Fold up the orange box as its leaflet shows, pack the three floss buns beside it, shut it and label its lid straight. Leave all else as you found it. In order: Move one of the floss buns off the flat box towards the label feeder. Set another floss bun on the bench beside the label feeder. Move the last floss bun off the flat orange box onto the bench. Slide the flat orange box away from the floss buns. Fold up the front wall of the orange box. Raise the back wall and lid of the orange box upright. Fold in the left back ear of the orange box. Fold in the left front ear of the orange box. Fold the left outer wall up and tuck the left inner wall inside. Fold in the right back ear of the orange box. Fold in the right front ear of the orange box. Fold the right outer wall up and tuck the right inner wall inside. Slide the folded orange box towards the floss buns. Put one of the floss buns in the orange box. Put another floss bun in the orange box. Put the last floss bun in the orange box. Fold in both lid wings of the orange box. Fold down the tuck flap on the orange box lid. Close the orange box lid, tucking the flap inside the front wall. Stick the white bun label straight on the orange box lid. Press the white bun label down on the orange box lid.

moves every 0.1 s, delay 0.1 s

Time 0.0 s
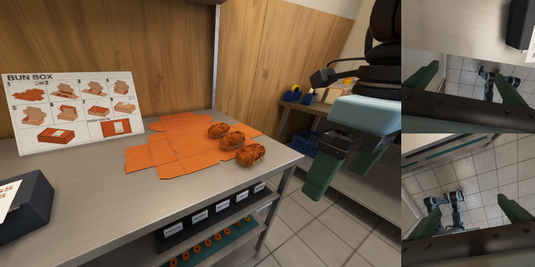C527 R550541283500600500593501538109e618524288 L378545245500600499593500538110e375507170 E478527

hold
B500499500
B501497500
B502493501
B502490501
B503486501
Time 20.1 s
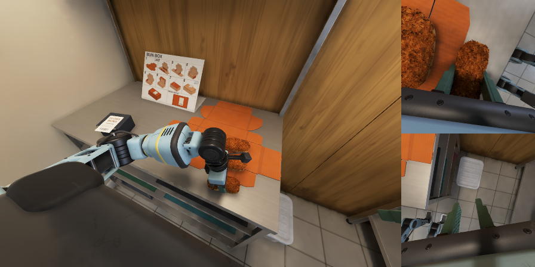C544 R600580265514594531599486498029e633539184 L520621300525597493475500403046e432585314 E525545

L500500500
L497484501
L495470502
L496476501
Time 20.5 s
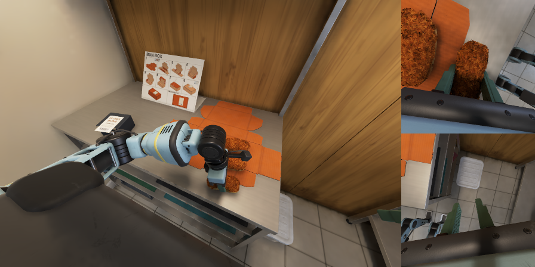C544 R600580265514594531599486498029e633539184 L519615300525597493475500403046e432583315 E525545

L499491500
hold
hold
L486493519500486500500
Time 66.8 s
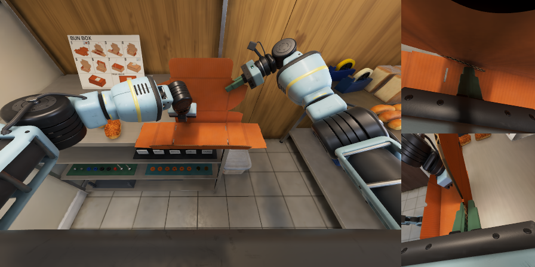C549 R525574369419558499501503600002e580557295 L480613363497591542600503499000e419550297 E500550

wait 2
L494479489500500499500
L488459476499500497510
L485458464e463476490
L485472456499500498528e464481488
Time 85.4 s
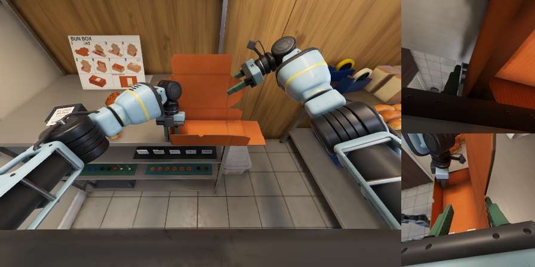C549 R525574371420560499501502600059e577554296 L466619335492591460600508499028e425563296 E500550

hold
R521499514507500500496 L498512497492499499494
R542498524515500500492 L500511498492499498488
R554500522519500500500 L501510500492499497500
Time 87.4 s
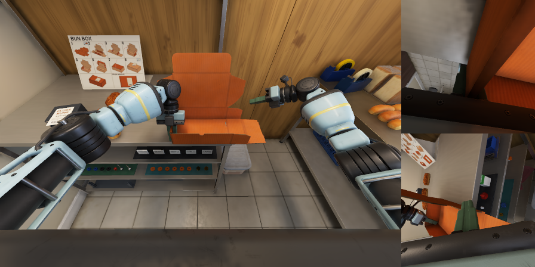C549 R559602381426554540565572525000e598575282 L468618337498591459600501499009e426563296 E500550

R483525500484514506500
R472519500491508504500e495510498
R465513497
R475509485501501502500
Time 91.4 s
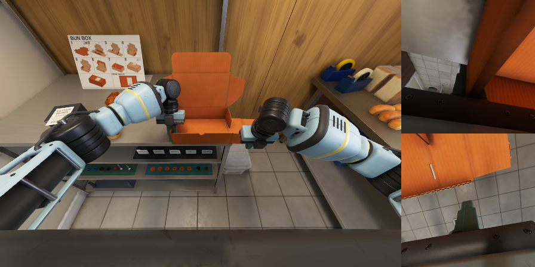C549 R545612327500598520600500498000e609572276 L468618337499591459600501499009e426563296 E500550

R494501537494500500500
R488500536493500500500e470491522
R478501530492500500500e464491524
R469501522492500500500
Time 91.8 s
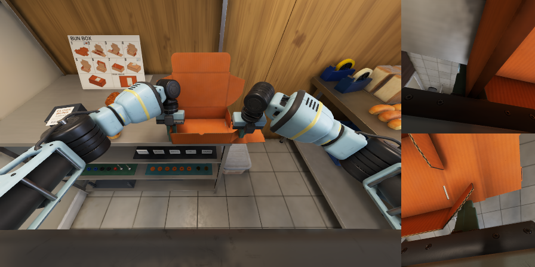C549 R539612341500600509600500498000e596569285 L468618337499591459600501500009e426563296 E500550

R464502513492500500500
R462501501495500500500
R463501490497500500500
R470501480
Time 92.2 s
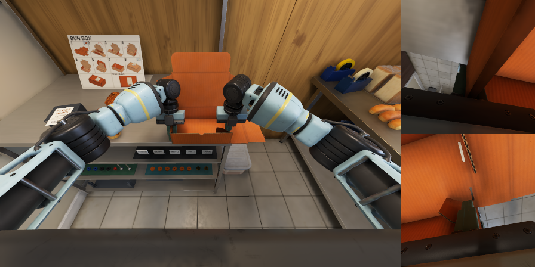C549 R524612341500600501600500498000e582569291 L468618337499591459600501500009e426563296 E500550

R478501476
R489501484
R496501494499499501500
R513498513 L502509496
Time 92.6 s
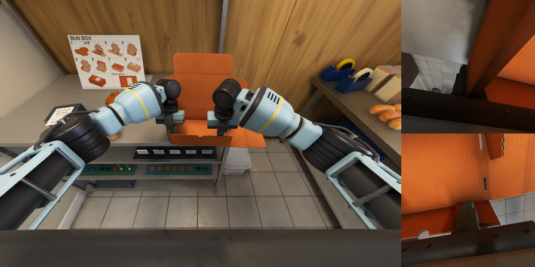C549 R519612336500600500600500498000e581570291 L467618336497591459600502496009e426563296 E500550

R530494527
R544494528502501507500e532492492 L499509496493498501500
R548497519503502515500
R551498511505503521500
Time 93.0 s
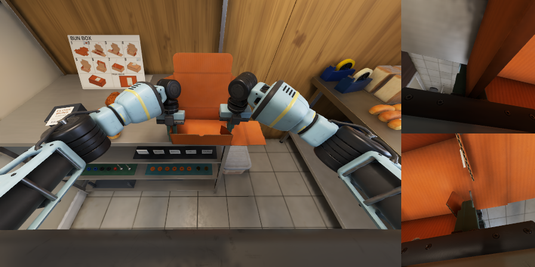C549 R537610345486599504599515497000e592569287 L468618337498591459600502498009e426563296 E500550

R552499507506503524500
R551501508507503526500
R549504512507503528500
R550507516507504529500
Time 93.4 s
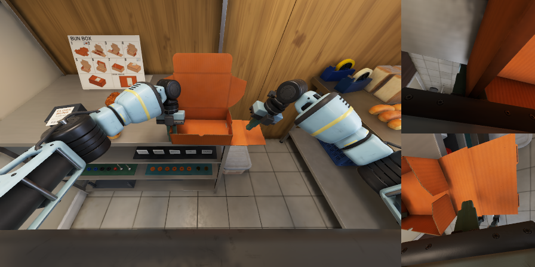C549 R556610348453587514588548496000e613575271 L468618337498591459600502498009e426563296 E500550

R549508518507504530500
R547509518507504529500
R542513516507504526500
R525524510504502516500
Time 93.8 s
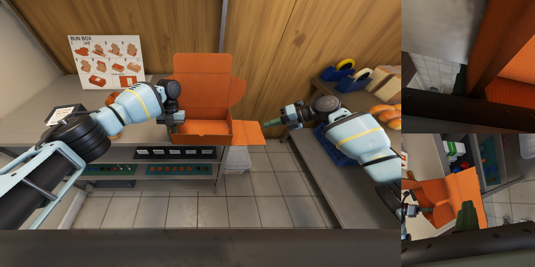C549 R579615355421556527557582499000e616581263 L468618337498591459600502498009e426563296 E500550

R509533504
R500523502
R499510501500500499500
hold
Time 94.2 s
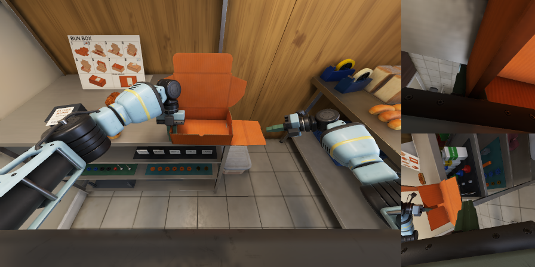C549 R580622356420554527556583499000e612584265 L468618337498591459600502498009e426563296 E500550

hold
hold
hold
R500502503
R500502504
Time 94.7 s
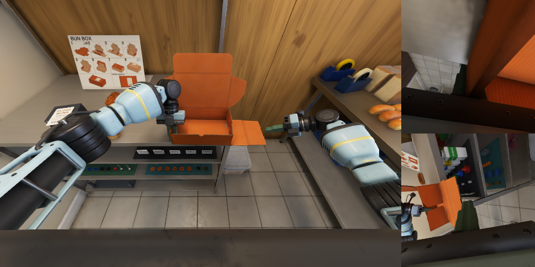C549 R580622356420554527556583499000e612584265 L468618337498591459600502498009e426563296 E500550

hold
hold
hold
R488510501
R478516501500501500500e496508497
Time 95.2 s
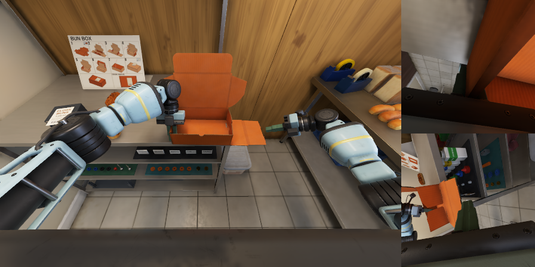C549 R578624356420554527556583499000e611585265 L468618337498591459600502498009e426563296 E500550

R477505501e501504496
R484485502500501498500e506497496
R488471502500500497500e510492497
R489463502500500496500
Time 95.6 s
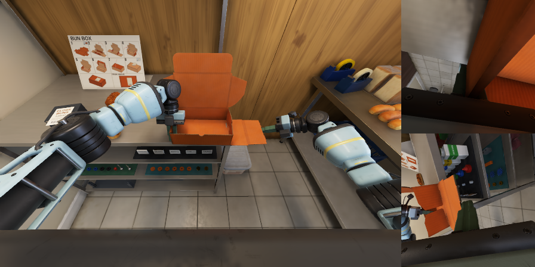C549 R571621356422556528558582499000e613584264 L468619337498591459600502498009e426563296 E500550

R486461501500500495500
R482462502500500494500
R479466502499500491500
R476469502499500486500
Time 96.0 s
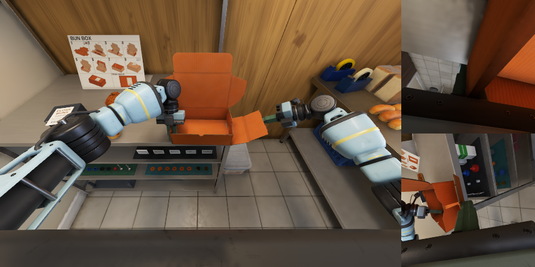C549 R563603356428564528566575498000e616578266 L468618337498591459600502498009e426563296 E500550

R474472502500500480500
R472475502500500475500
R470480503499500473500
R468484503499500473500
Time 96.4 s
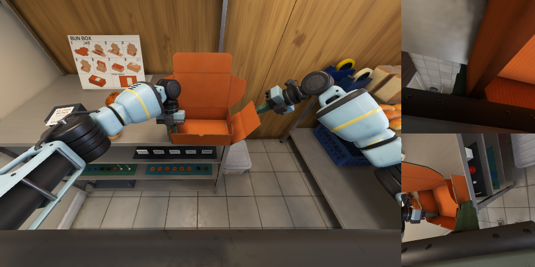C549 R553593356450582528585552498000e611567276 L468618337498591459600502498009e426563296 E500550

R466488503499500473500
R464491503499500473536
R466497507499500477500
R470503510499500483540e458482522
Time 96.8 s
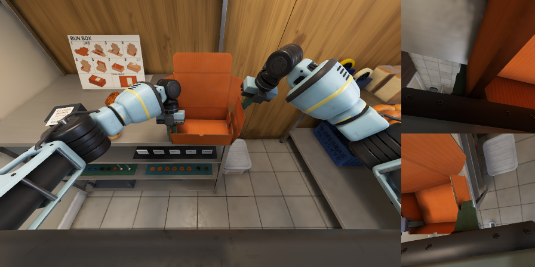C549 R538587357486595527599515498010e594558290 L468618337498591459600502498009e426563296 E500550

R475513509499500491540
R479522505499500496540
R484530503500500498533
R488530502500499498500
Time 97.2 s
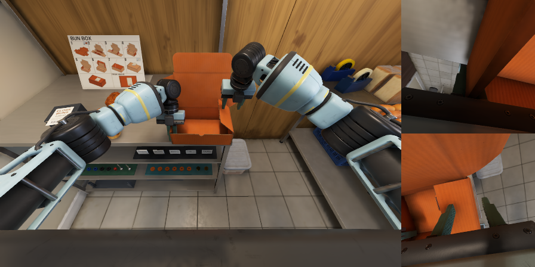C549 R529593360499597525600502497067e583558294 L468618337498591459600502499009e426563296 E500550

R494521501
hold
hold
hold
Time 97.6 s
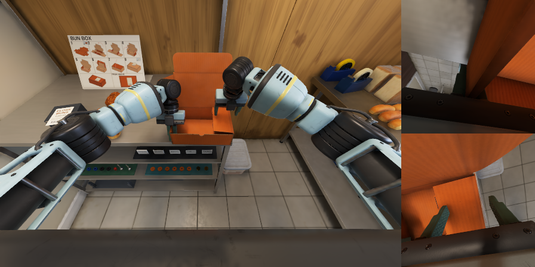C549 R527600360500597526600500498078e582560294 L468618337498591459600502499009e426563296 E500550

R498514502501500499497
R498526502502500499481
R500532502503500499500
R504530502504500498477
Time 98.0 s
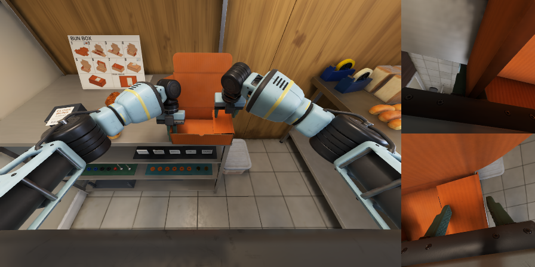C549 R526606360501596528600500498059e582564292 L468618337498591459600502499009e426563296 E500550

R507527502505500498500
R506523501505499498500
R503518501503500500500
R502509501501500501500
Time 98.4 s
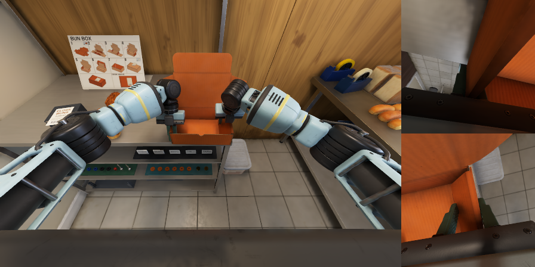C549 R529616360503594535600498498039e585569290 L468618337498591459600502499009e426563296 E500550

R502504501501500502500
R501504501501500502483
R504503501e505498499
R507501502500500500472
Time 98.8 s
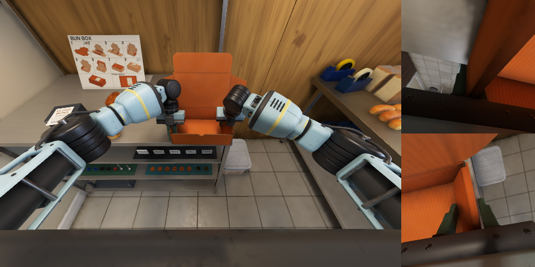C549 R529617360501593536600500497029e587570289 L468618337498591459600502499009e426563296 E500550

R507501502
R506501501501500498500
R504501501
R502500501
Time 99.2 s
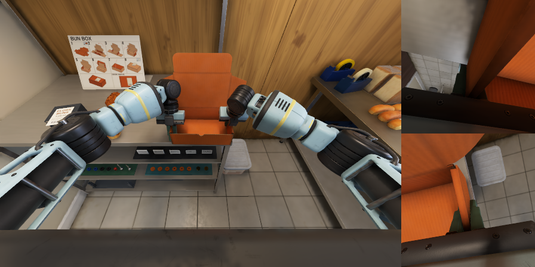C549 R532617360501593537600501497009e589569288 L468618337498591459600502499009e426563296 E500550

R502500502
R502500502
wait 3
R501503502507500500500 L498509497
R500505501512500500500 L499509499
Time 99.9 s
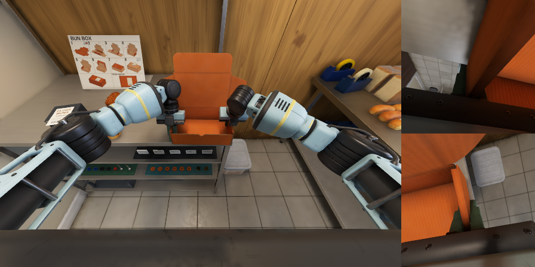C549 R532617360501593537600500497009e590570288 L468618337498591459600502499009e426563296 E500550

R500509500509499500504
R499513500
R499516499
R499519499500499500510
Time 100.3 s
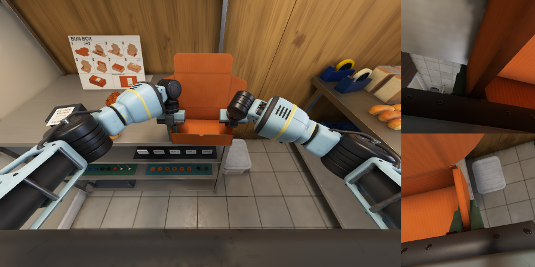C549 R533617361501588547600500496009e592572287 L468619337497591459600502498009e427563297 E500550

hold
R500511502501499500500
hold
hold
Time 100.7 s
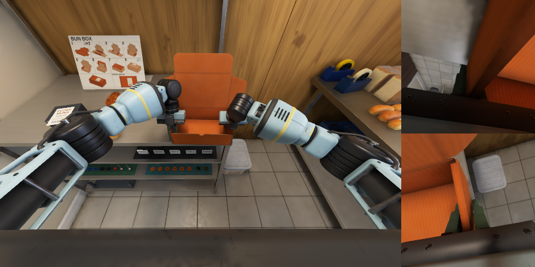C549 R532619360501589546600501497019e592572287 L468618337497591459600502498009e427563297 E500550

R501512502501500499492
hold
hold
R500511502502500500508
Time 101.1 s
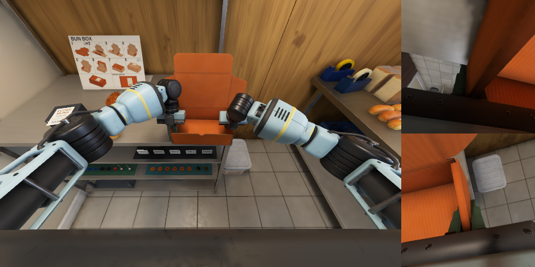C549 R532619360501589545600500497011e591572287 L468618337497591459600502498009e427563297 E500550

R500512502
R500512502502500499508
R502512502502500497500
R503512502502500495504
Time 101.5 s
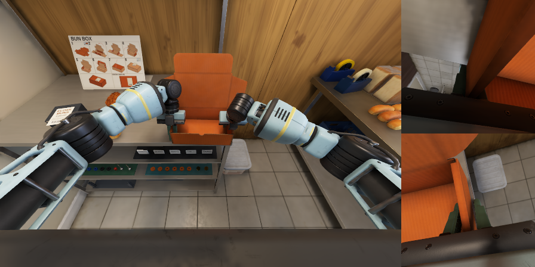C549 R532619360501589545600500497023e591572287 L468618337497591459600502498009e427563297 E500550

R504512502502500493500
R504512502502500493500
R503512502
hold
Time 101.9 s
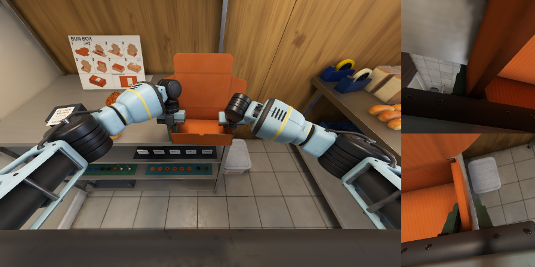C549 R533619360508589545600492497027e590571288 L468618337497591459600502498009e428563297 E500550

hold
R501507502502500501497 L499505500493499500506
R500503502502500504500 L499501501493500500519
R499498503502501505500 L499497502493500499500
